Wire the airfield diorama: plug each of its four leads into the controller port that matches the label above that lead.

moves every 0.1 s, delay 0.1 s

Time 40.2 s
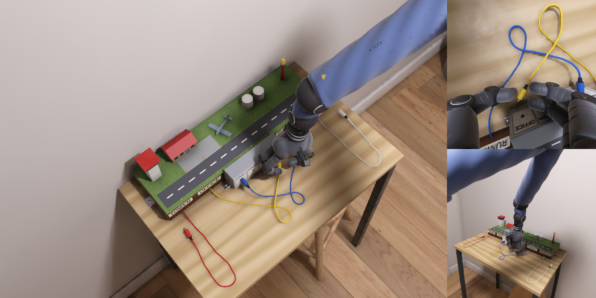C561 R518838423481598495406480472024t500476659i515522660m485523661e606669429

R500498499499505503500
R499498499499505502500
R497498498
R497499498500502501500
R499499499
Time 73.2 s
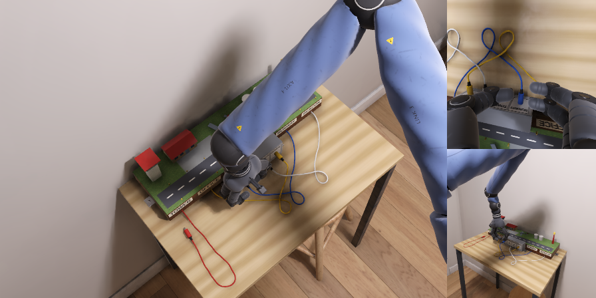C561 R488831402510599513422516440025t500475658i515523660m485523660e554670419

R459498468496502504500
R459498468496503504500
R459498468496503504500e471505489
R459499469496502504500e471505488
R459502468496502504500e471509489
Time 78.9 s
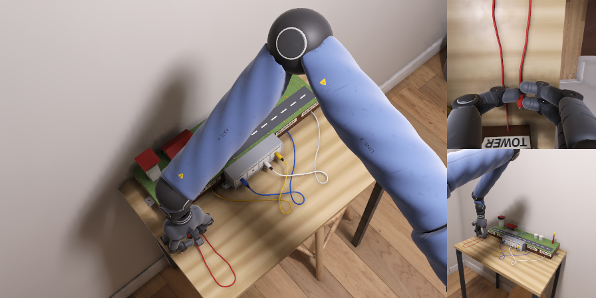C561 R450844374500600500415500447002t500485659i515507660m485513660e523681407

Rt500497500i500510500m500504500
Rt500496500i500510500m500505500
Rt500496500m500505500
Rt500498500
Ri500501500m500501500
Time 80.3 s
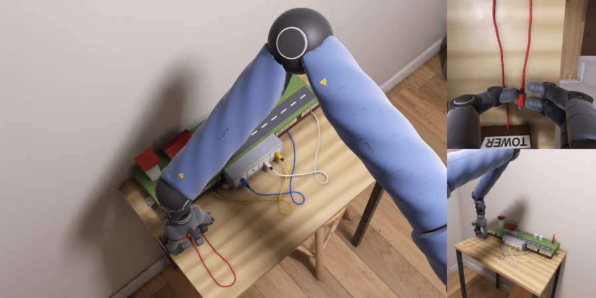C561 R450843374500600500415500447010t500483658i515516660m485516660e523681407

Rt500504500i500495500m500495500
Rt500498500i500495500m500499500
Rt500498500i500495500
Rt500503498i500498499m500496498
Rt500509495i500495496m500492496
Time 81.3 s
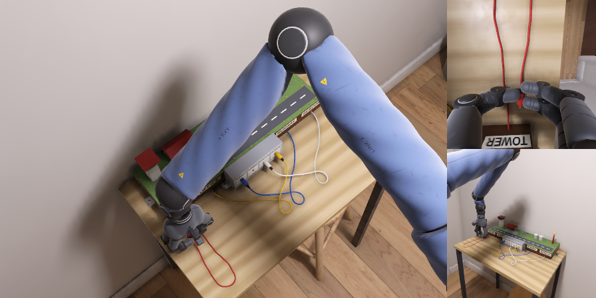C561 R450843374500600500415500447002t500486659i515507659m485513661e523681407

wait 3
Rt500513492i500493496
Rt500507495i500499498m500493496
Rt500499498i500506500m500500498
Rt500495500i500510501m500504499
Ri500510501m500505499
hold
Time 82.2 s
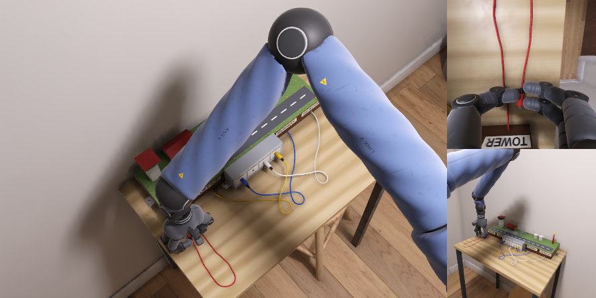C561 R450843374500600500415500447011t500482658i515515660m485516660e523681407

Ri500502500m500502500
hold
R500499499501500501500
R500499499504500503500
R501499499506500504500
hold
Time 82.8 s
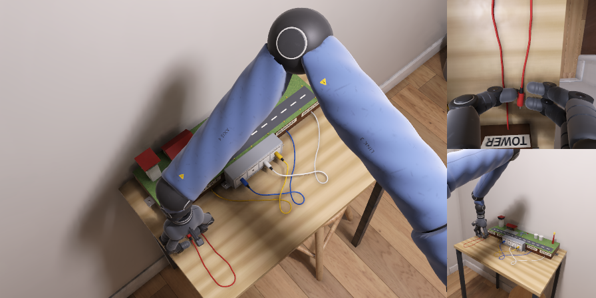C561 R449844374497600503415499447015t500481659i515518660m485518660e522680407

hold
hold
Rt500504499i500498500m500498500
R500498500t500506499i500495500m500495500
Rt500505500
Rt500504500i500495500m500495500
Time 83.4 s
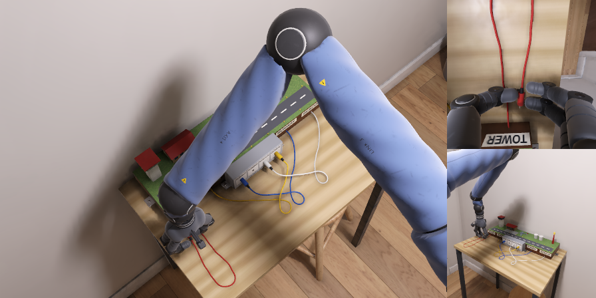C561 R449844374496600505415499447008t500485658i515515660m485515660e522680406

Rt500503500i500495500m500495500
Rt500498500i500495500m500501500
Ri500495500m500500499
Rt500503498i500499499m500497498
Rt500509496i500497497m500493497
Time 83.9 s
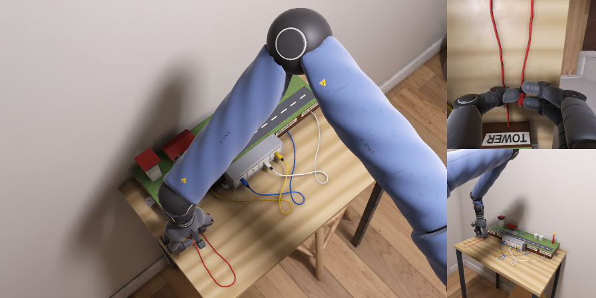C561 R449844374496600505415499447005t500484659i515509660m485514660e522680406

Rt500513493i500494495m500489495
Rt500513492i500490494m500488494
R502495499t500513492
R504489499
R508481500m500487494
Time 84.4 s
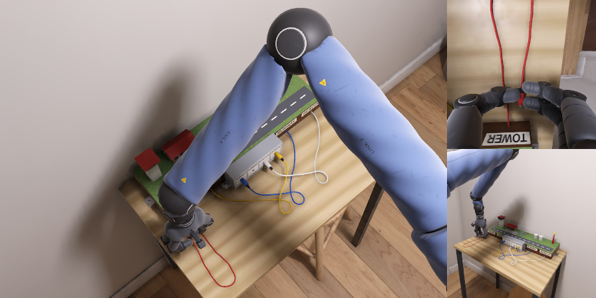C561 R449843374496600505415499447003t500486659i515510660m485514660e523679407

R514475502501499500500
R522476508
R532483516501498500500
R539491523501498500500
R543495526501498500500
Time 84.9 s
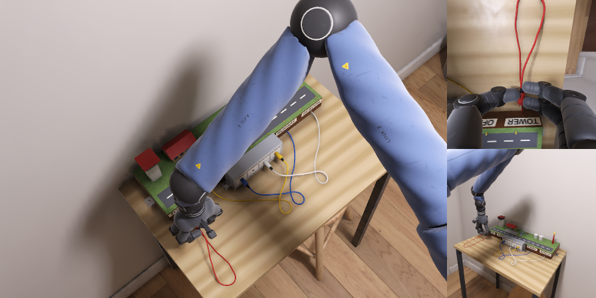C561 R461833380495600506416499445003t500486659i515510660m485514661e540674416

R544497527
R544497527501498500500e543502518
R543497526502498500500e534487505
R542496525502498499500e526475495
R542496526e525474493
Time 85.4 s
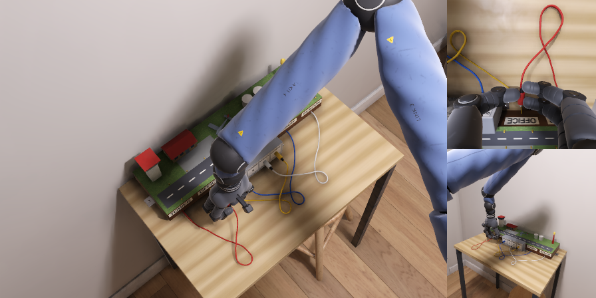C561 R483832395493600507419499442003t500486659i515510660m485514661e563670423

R543496527501499500500e533483499
R540499526501499500500e540499509
R534504523501499500500e534509512
R523509518501499499500e518510509
R510511511
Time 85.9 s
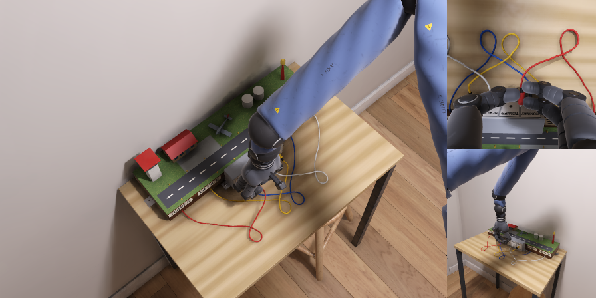C561 R502833409493599508420499440003t500486659i515510660m485514661e580667426

R502509505
R500504501
R501501499
R501499499
hold
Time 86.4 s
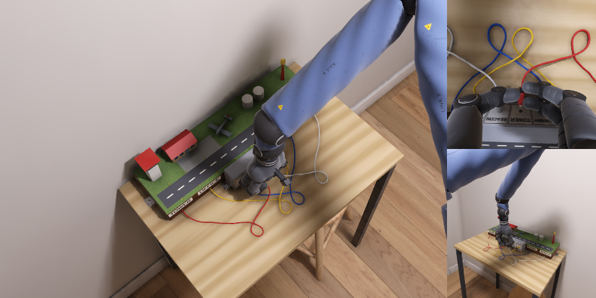C561 R503837412494599508420500440003t500486659i515510660m485514661e579670427

hold
hold
R500498500500499500500
R499498502500498500500
R498498504499497500500
R497498504
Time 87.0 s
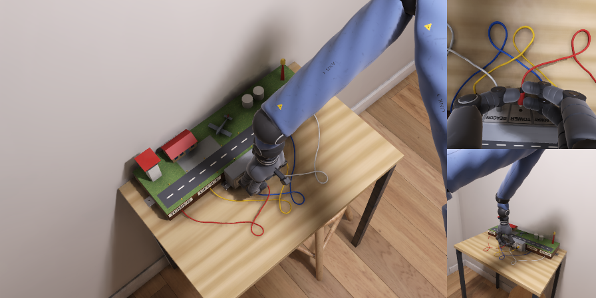C561 R502837413494600508422500438003t500486659i515510660m485514661e579670427

R497498503
R498499502
R498499503
hold
hold
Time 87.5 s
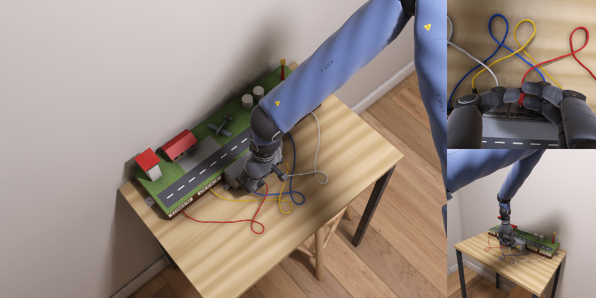C561 R501837415494600507422500438003t500486659i515510660m485514661e579670427

hold
R500498500
R499498501
R499498502
R498498503
R497498504
R496498505
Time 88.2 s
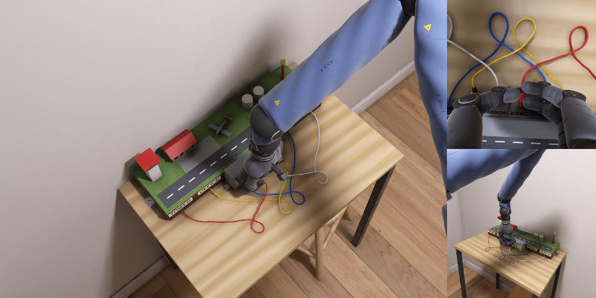C561 R500836415494600507422500437003t500486659i515510660m485514661e579671428

R496498506
R495498507
R496499505500499500500
R498499502
R500499500
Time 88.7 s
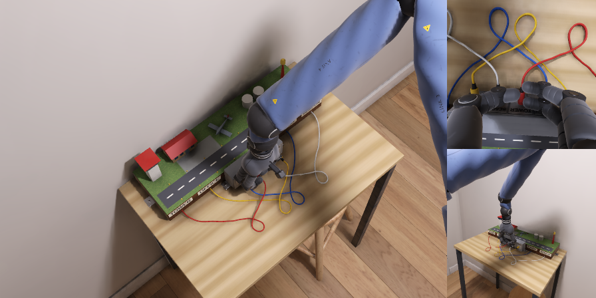C561 R499836416494600507422500437003t500486659i515510660m485514661e578671428

hold
hold
R500498500
R500498499
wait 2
R501499498
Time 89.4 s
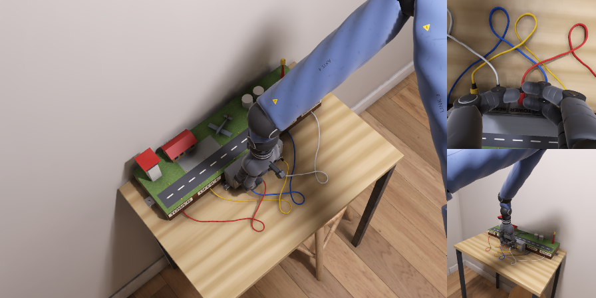C561 R499836416494600507422500437003t500486659i515510660m485514661e579671428

hold
R502498498
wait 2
Ri500491494m500488493
Rt500506496i500498497m500494496
Rt500498499i500505499m500501498
Rt500495500i500508500m500504499
R501499498t500494500i500508500m500504499
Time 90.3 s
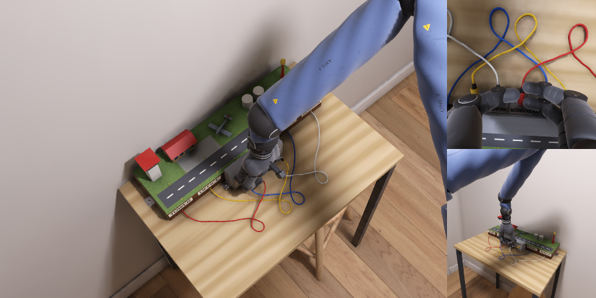C561 R500836416494600507423500437007t500485658i515513659m485514660e579671428

Ri500505500
Rt500497500i500501500
hold
R502495499
R503489498e501493496
R503483496
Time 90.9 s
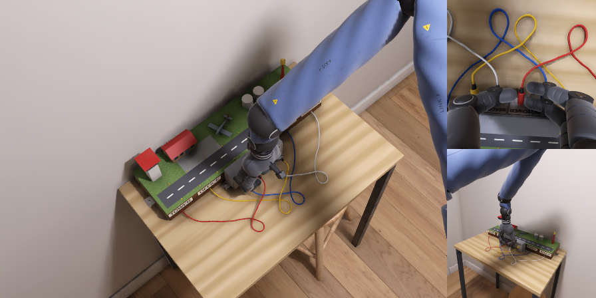C561 R500835416494600507422500437015t500480658i515517660m485518660e579669427

R503478495t500501500
R502481496
hold
R501498499
hold
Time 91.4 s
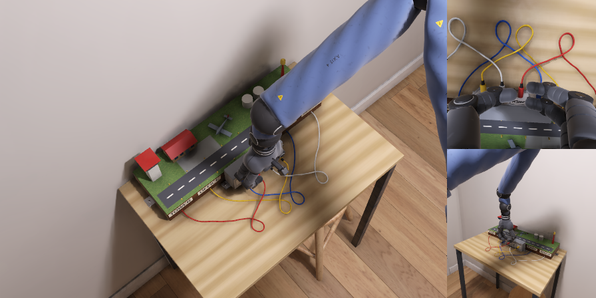C561 R501828415494600507422500437014t500481658i515517660m485518660e582664424

R501498499
R505492495t500491500i500509500m500509500
R511481488t500483501i500517501m500517501
R519474482499501499500t500482507i500524513m500524513
R527474476497501498500t500478517i500525518m500525518e518479488
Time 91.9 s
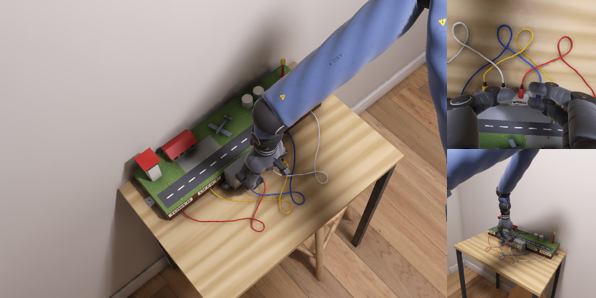C561 R504824412494600507422500437036t500470659i515528661m485528661e586658422

R529479476496500497500t500481516
R527484479496500496500i500509506
R523489483496500496500i500503502m500502502
R517493487
R510495492498500498500
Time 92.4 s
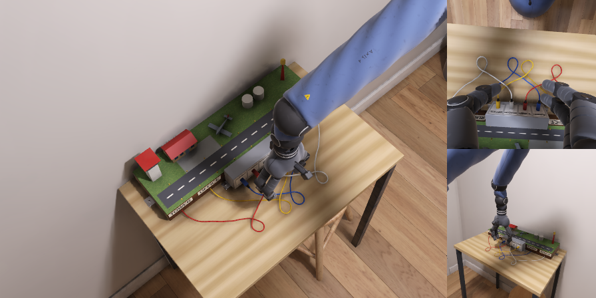C561 R518815402499600501422500437080t500447677i515550678m485550678e595650417

R505496495
hold
R502499499
R502499499
hold
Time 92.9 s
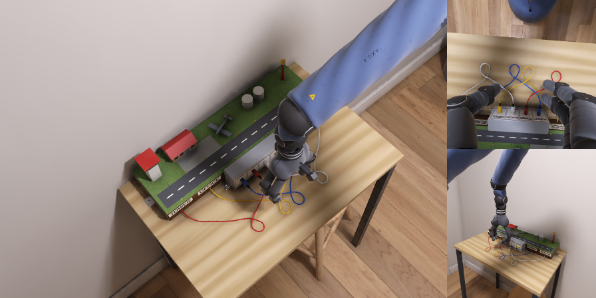C561 R520815400501600500422501437080t500448677i515551678m485550678e595650416

hold
hold
hold
hold
hold
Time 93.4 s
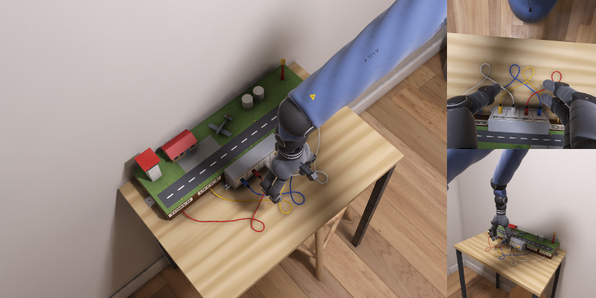C561 R520815400501600500422501437080t500448677i515551678m485550678e595650416

hold
hold
hold
hold
hold
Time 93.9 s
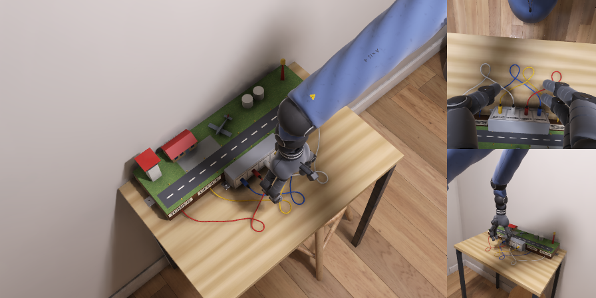C561 R520815400501600500422501437080t500448677i515551678m485550678e595650416

done
